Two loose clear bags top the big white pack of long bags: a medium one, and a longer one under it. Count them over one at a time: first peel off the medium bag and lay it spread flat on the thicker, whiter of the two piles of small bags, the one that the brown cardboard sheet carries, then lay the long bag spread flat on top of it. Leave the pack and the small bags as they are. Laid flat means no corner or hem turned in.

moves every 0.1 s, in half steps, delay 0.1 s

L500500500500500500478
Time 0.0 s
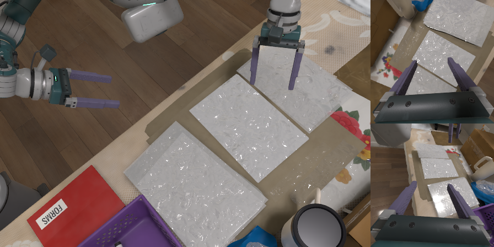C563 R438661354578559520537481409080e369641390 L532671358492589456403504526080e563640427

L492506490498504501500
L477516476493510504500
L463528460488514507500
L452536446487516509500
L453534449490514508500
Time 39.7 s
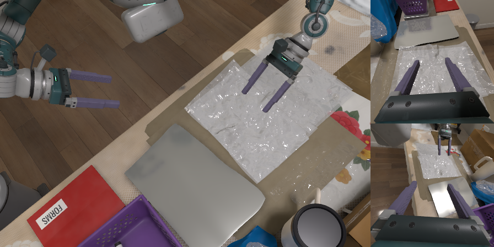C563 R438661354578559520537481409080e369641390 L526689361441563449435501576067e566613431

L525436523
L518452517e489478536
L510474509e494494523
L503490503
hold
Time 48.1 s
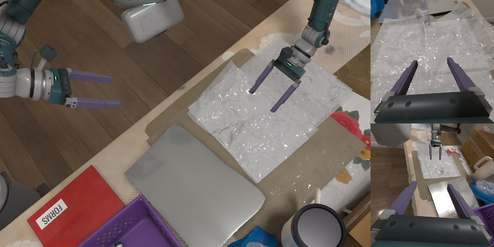C563 R438661354578559520537481409080e369641390 L533719373440563450436500577078e566627417

hold
hold
hold
L498484501502498499500
L498466501505496495500
L498448500505496495500
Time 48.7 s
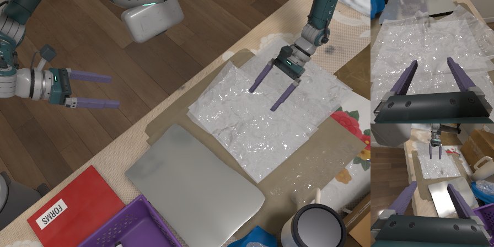C563 R438661354578559520537481409080e369641390 L532715373442564450435499576078e567625423

L498440500506496493500
L483444502506496493500
L462454505505496495500
L443470504505496495500
L434488506505496495500
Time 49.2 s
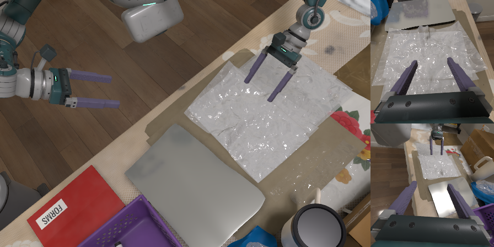C563 R438661354578559520537481409080e369641390 L525703374448570451432500573078e566615434

L432500507505496495500
L433506510505496495500
L446524511505496495500
L460544510505496495500
L477552509505496495500
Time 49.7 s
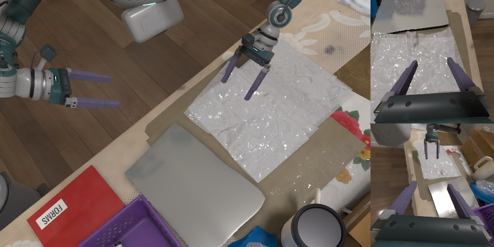C563 R438661354578559520537481409080e369641390 L510707376453575453429500570078e567621429

L492550508506496493500
L498542508506496493500
L498532508505496495500
L497518505
hold
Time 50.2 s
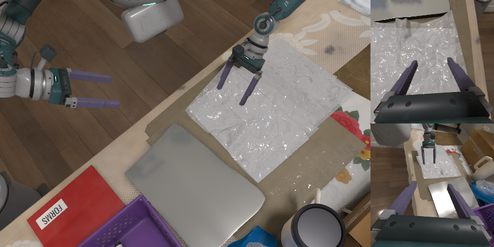C563 R438661354578559520537481409080e369641390 L509717378458578454426500568078e566626419

hold
hold
hold
hold
hold
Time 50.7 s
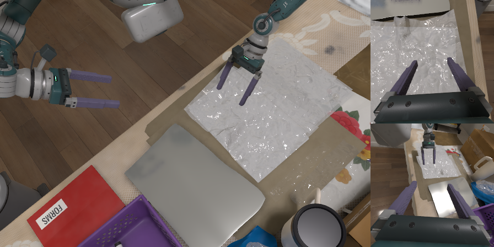C563 R438661354578559520537481409080e369641390 L509717378458579454426500568078e566626419

hold
L500504498
L500506498
L500506500
L500504500500498500500
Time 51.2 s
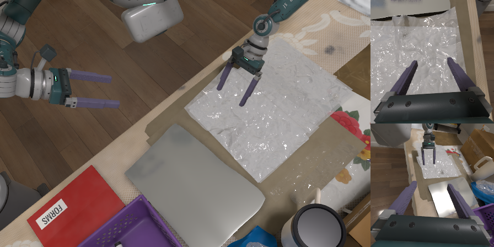C563 R438661354578559520537481409080e369641390 L509718378458579454426500568078e566627417

L500506500
L500506500
L502506500
L502506500
L500506500
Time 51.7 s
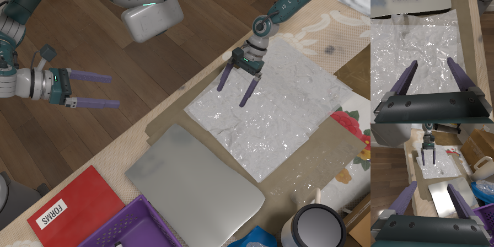C563 R438661354578559520537481409080e369641390 L509719378458578454426500567078e566627415

L500500500
hold
hold
hold
hold
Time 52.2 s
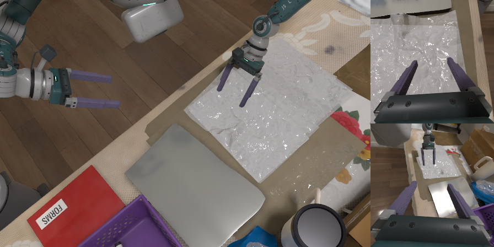C563 R438661354578559520537481409080e369641390 L509719378458578454426500567078e566627416

hold
hold
L500480500
L500458500500502502500
Re500500500 L499438496497502505500e504468565
L503430488495504505500
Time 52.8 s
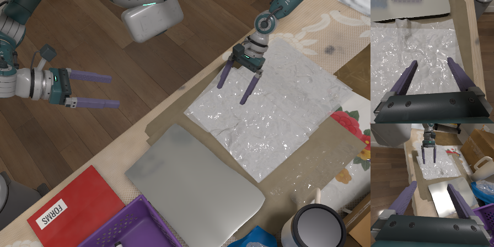C563 R438661354578559520537481409080e369641390 L509711377457577454426500568078e567624425

L518438471497504503500
L531454452497502503500
L534474447495502503500
L529488452495502503500
L525496457
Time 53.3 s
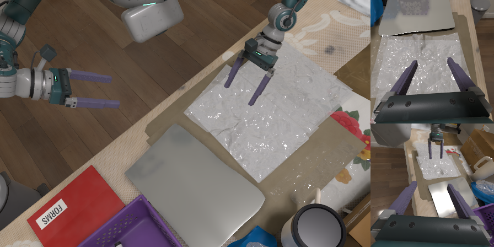C563 R438661354578559520537481409080e369641390 L516701368454575453428500570078e567614424

L525498457498500501500
L527498457497500503500
L528498456497502503500
L527498457498502501500e493492461
L529500450498502501500
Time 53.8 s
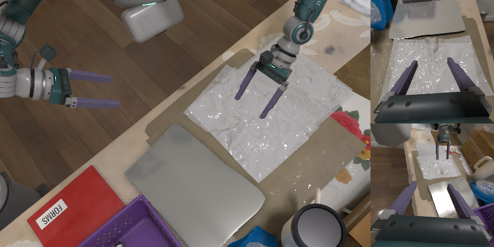C563 R438661354578559520537481409080e369642390 L522701357452573452429499570078e565612415

L536500441495502503500
L539500438495502503500
L538502441497502503500
L529506452497502503500
L519512466495502503500
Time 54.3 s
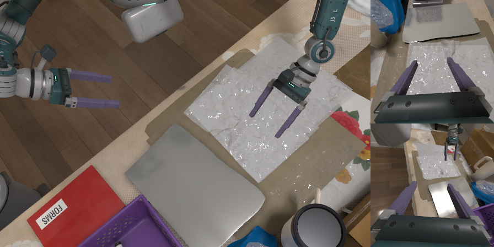C563 R438661354578559520537481409080e369642390 L531702342448570451431499572078e564616406

L511514482495500503500
L506510493
hold
hold
hold
hold
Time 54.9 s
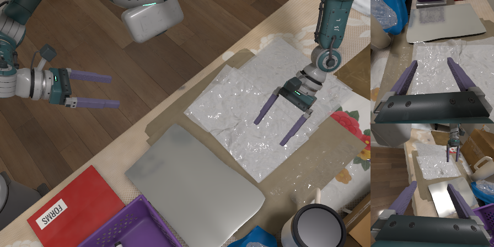C563 R438661354578559520537481409080e369642390 L533704340447569450431500572078e563619404

hold
L501500504502500499500
L502500507
L505502512502500499500
L506504516505500497500
L505502520507500496500e504496516
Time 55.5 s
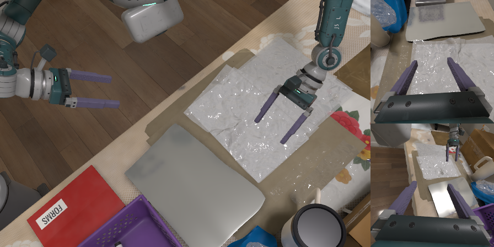C563 R438661354578559520537481409080e369642390 L534704342448570451431499572078e564618405

L505502520507498496500e506500524
L504506524507498498500e505500522
L500508525507498498500e503500519
L495508521e503506519
L489506518504500499500e503510521
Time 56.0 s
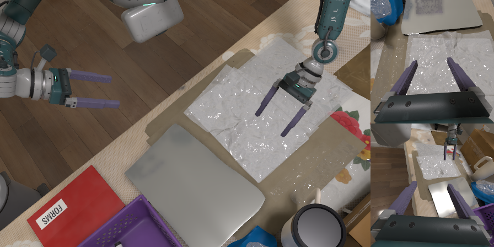C563 R438661354578559520537481409080e369642390 L534705348451574455430497571078e565618411

Re500498498 L483506516e505512522
L478506513e506514518
L471506509e505516514
L464504503500502502500e502518509
L459500498497504503500e500520506
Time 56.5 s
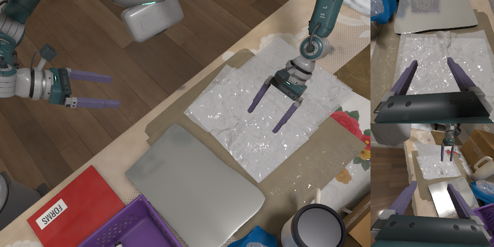C563 R438661354578559520537481409080e369641390 L529707351451575456430496571078e566621415

L456496493495504503500
L455492491493504504500
Re500500500 L455492491493504504500e498518500
L457490489493506504500e498514493
L456486487491506504500
